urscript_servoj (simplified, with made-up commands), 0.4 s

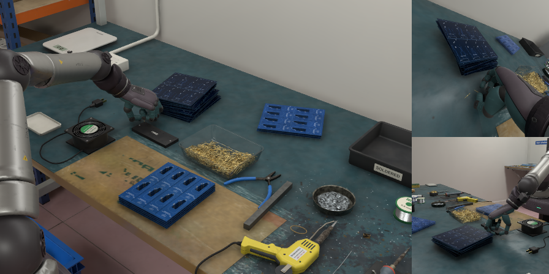R joints -54 58 -36 61 -6 48 81, 660 325 2, 9 10 -99, 80 -60 1, 5, tips 17 33 107, 18 61 108, 6 43 74, -10 40 66, -22 39 60. Torso joints 474. Base. Camera -263 -746 821, 63 57 -53, 67 -74 -1
servoj([-0.9447, 1.0056, -0.6200, 1.0729, -0.1113, 0.8392, 1.4111])
rq_move(243)
set_thumb([0.017, 0.033, 0.107])
set_index([0.018, 0.061, 0.108])
set_middle([0.006, 0.043, 0.074])
set_ring([-0.010, 0.040, 0.066])
set_little([-0.022, 0.039, 0.060])
set_torso([0.474])
set_base([0.000, 0.000, 0.0000])

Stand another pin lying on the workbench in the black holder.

servoj([-0.9444, 1.0116, -0.6197, 1.0750, -0.1110, 0.8323, 1.4143])
rq_move(255)
set_thumb([0.019, 0.042, 0.103])
set_index([0.019, 0.052, 0.104])
set_middle([0.006, 0.043, 0.072])
set_ring([-0.010, 0.040, 0.064])
set_little([-0.021, 0.039, 0.057])
set_base([0.000, 0.000, -0.0002])
